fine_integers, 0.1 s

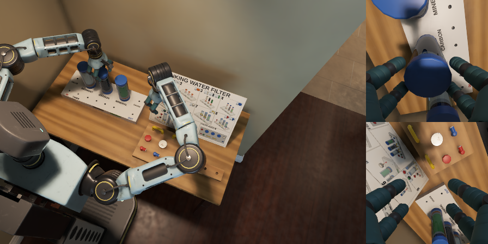R 461 -244 311, 0 0 -100, -85 52 -1, 51, tips 19 -34 131, 19 33 131, -19 34 131, -19 -33 131. L 562 101 200, 0 0 -100, -97 26 0, 53, tips 19 35 131, 19 -34 131, -19 -31 131, -19 32 131. Base. Camera -35 -456 1322, 41 9 -91, 36 -93 8
46083,-24429,31089,-15312,27405,-77,5107,1863,-3379,13083,1857,3348,13071,-1857,3377,13056,-1857,-3340,13114,56184,10073,19959,19118,-24910,-1,5306,1888,3525,13103,1857,-3400,13053,-1857,-3139,13054,-1857,3243,13102,0,0,0

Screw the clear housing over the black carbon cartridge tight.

46084,-24417,31092,-15310,27401,-87,5155,1863,-3371,13084,1857,3463,13075,-1857,3313,13070,-1857,-3375,13118,56239,10078,20001,25723,-18009,-13,5419,1888,3597,13102,1857,-3543,13045,-1857,-3411,13053,-1857,3550,13103,-2,3,5
